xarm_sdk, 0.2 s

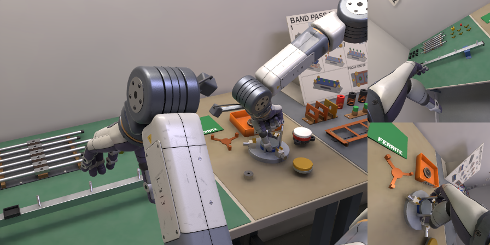R 509 -89 38, -30 -20 -93, 55 -83 0, 31, tips 15 15 125, 15 76 125, 6 45 66, -10 42 59, -22 40 54. L 438 446 241, 0 0 -100, -100 0 0, 96, tips 15 12 123, 21 -106 124, 4 -106 125, -13 -107 122, -28 -104 102. Base. Camera -7 771 665, 61 -62 -50, -72 -70 -1
right.set_servo_cartesian([509.3, -89.0, 37.7, 179.9, 21.2, 33.5])
right.set_gripper_position(271)
right.move_thumb(15.1, 14.6, 124.6)
right.move_index(15.2, 75.8, 125.1)
right.move_middle(6.3, 44.6, 66.4)
right.move_ring(-9.7, 41.6, 58.8)
right.move_little(-21.5, 40.3, 53.7)
left.set_servo_cartesian([438.1, 445.5, 241.5, -180.0, 0.0, -90.0])
left.set_gripper_position(850)
left.move_thumb(15.0, 12.0, 123.1)
left.move_index(21.1, -105.7, 124.2)
left.move_middle(4.0, -106.2, 125.3)
left.move_ring(-12.5, -106.9, 121.5)
left.move_little(-28.1, -104.4, 102.2)
base.move(0.0, 0.0, 0.0)

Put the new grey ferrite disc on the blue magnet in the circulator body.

right.set_servo_cartesian([509.2, -89.0, 38.7, 179.9, 21.3, 33.6])
right.set_gripper_position(266)
right.move_thumb(15.1, 13.6, 124.6)
right.move_index(15.2, 76.8, 125.1)
right.move_middle(6.3, 44.6, 66.3)
right.move_ring(-9.7, 41.7, 58.5)
right.move_little(-21.2, 40.3, 53.8)
left.set_servo_cartesian([438.2, 445.6, 241.4, -180.0, 0.0, -90.0])
base.move(-0.1, -0.1, 0.0)
